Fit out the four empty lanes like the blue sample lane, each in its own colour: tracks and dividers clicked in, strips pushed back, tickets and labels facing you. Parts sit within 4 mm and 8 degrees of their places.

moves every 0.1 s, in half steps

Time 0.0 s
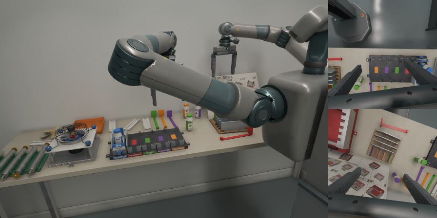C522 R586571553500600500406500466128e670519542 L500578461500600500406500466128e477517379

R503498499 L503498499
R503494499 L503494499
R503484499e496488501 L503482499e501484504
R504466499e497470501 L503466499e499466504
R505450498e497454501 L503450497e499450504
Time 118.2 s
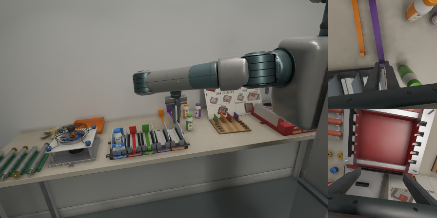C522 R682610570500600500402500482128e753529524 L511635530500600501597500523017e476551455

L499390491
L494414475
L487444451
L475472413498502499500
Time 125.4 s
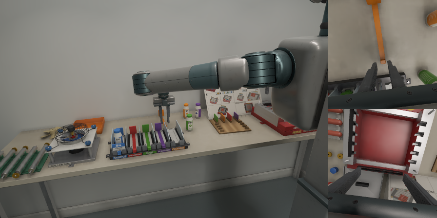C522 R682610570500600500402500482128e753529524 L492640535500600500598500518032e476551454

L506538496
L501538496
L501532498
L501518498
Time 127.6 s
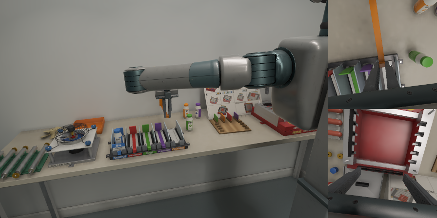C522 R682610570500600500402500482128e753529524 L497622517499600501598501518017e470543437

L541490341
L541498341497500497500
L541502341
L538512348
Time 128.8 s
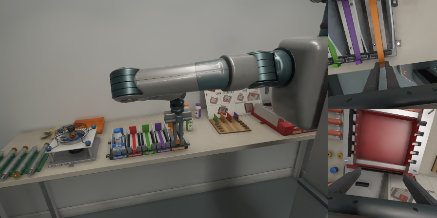C522 R682610570500600500402500482128e753529524 L509636468500600499598500518017e468538400

hold
hold
L501506498504500501500
L501514498508500503500
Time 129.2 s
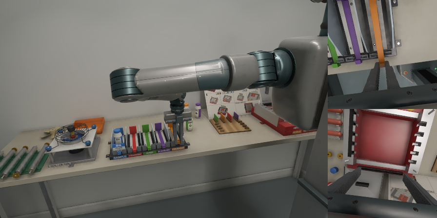C522 R682610570500600500402500482128e753529524 L509636468500600500598500518017e468538400

L501522496
L501522496506500502500
L501518498
L499512502
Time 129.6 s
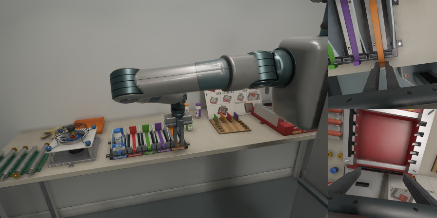C522 R682610570500600500402500482128e753529524 L509640467499600503598501518017e468539400

L504506506
L506504508
L502504511496500499500
L499500515494500498500
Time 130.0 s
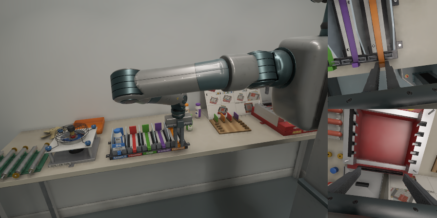C522 R682610570500600500402500482128e753529524 L510641469499600503598501518017e468540402

L498498512
L499498508
hold
hold
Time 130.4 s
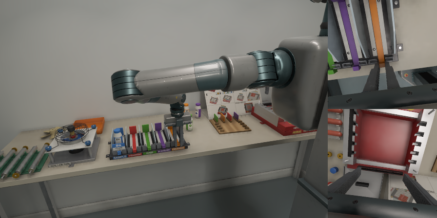C522 R682610570500600500402500482128e753529524 L509641471500600501598500518017e467541404

L501498498
hold
hold
L501498498498500499515
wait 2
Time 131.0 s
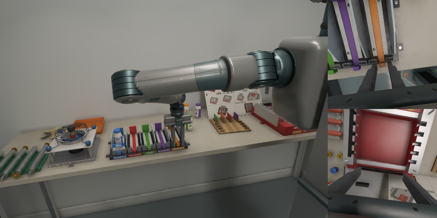C522 R682610570500600500402500482128e753529524 L509641471500600500598500518032e467541404

hold
L503490499
L503474499
L503448499
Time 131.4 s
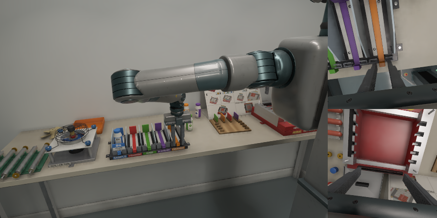C522 R682610570500600500402500482128e753529524 L509639471500600500598500518032e467540404

L504418499
L514406509
L532416524
L557444548500502500500e494514578
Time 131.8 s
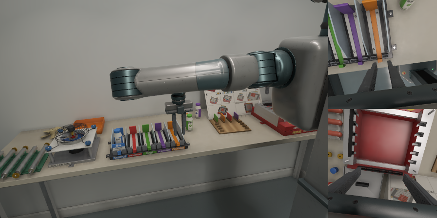C522 R682610570500600500402500482128e753529524 L512624473500600500598500518032e468538402

L585474572e496524632
L604496589499504502488
L616506598
L621508597500504500500
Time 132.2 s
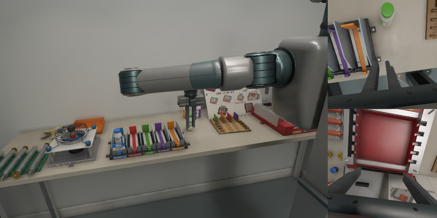C522 R682610570500600500402500482128e753529524 L530624489499600500599501516020e468543428

L622508598
L621508597
L620508599501502498500e573526667
L620508599
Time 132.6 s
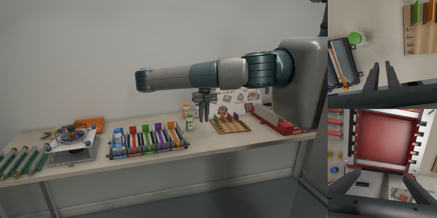C522 R682610570500600500402500482128e753529524 L548625505500600500599500515020e478549459

L620508599502504501500
L620510599
L620508599503504499500
L620508599e610516615
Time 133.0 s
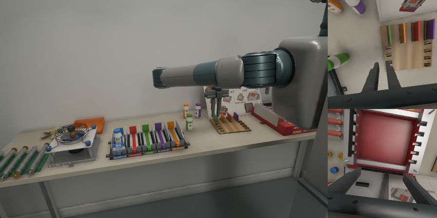C522 R683610570500600500402500482128e753529524 L572627525500600499599501513020e495553484

L620508599501502498500e614512605
L615506595e617508596
L608504591503502499500
L590502576503504499500
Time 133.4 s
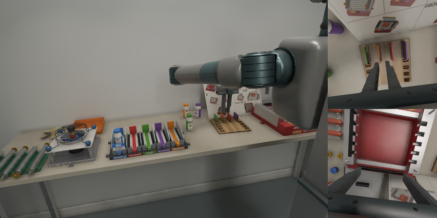C522 R683610570500600500402500482128e753529524 L592629542500600499599500512020e515555502

L565502557
L537500534
hold
L503498503
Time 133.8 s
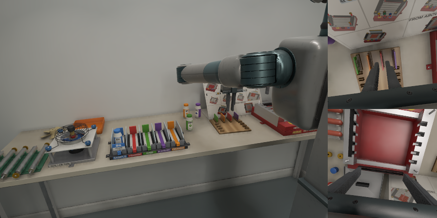C522 R683610570500600500402500482128e753529524 L599629548500600499599500511020e525555507

hold
hold
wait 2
L497498497
L495500496
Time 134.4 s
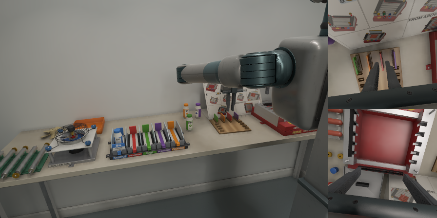C522 R683610570500600500402500482128e753529524 L599629548500600500599500511020e525555507

hold
hold
hold
L499510497
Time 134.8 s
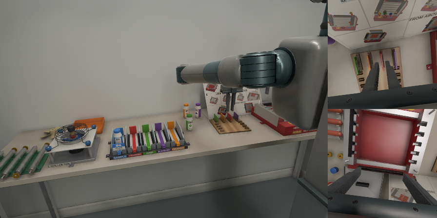C522 R683610570500600500402500482128e753529524 L599629548500600500599500511020e524556507

L498522499
L497538497
L499544497
L499542497
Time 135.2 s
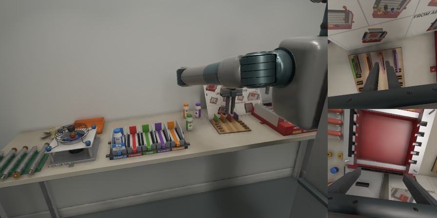C522 R683610570500600500402500482128e753529524 L599636548500600499599500511020e525559507

L498534499502500501500
L499520497
hold
L499500497
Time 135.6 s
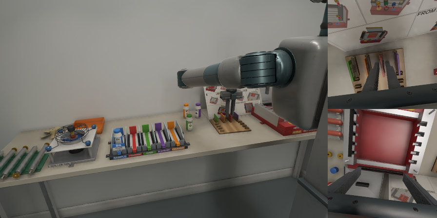C522 R683610570500600500402500482128e753529524 L599640548500600500599500511020e525561506

hold
L498498499500500500480
hold
L499498497
hold
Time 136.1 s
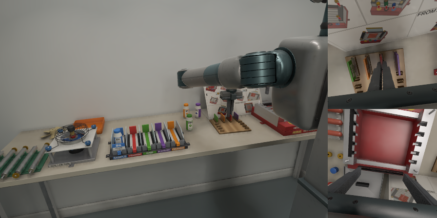C522 R683610570500600500402500482128e753529524 L599640548500600500599500510004e525561506

hold
hold
L497482497
L497462497
L491426495500502500500
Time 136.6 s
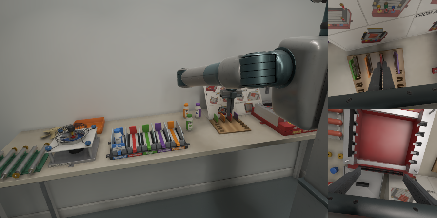C522 R683610570500600500402500482128e753529524 L599636548500600500599500510004e525560506

L479402486500504500500
L450390472500514500500
L421400453500522500500
L391430436498532499500
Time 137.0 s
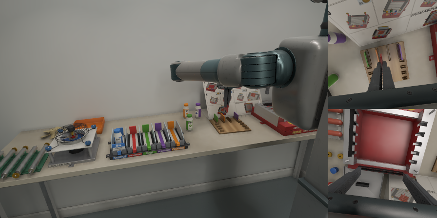C522 R683610570500600500402500482128e753529524 L590618543500600501600500501004e517550504

L373460426498536499500e387466418
L363484420497540501500
L361494419497540501500
L361498418497540501500
